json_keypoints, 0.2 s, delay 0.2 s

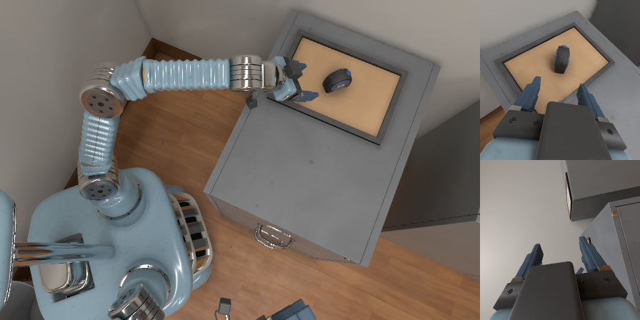R 462 -296 192, 99 15 0, 0 0 -100, 74. L 686 193 105, 74 -1 -67, -2 -100 0, 74. Camera 394 -142 961, 7 23 -97, 94 -34 -1
{"right": {"points": [343.6, -314.6, 191.7, 462.3, -296.4, 238.5, 462.2, -296.3, 144.8]}, "left": {"points": [597.6, 194.4, 185.7, 685.4, 146.0, 104.7, 687.1, 240.0, 105.0]}}

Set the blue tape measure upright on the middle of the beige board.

{"right": {"points": [343.6, -314.6, 191.6, 462.3, -296.5, 238.3, 462.2, -296.5, 144.6]}, "left": {"points": [552.7, 195.5, 203.6, 639.8, 147.1, 121.8, 641.5, 241.1, 122.1]}}
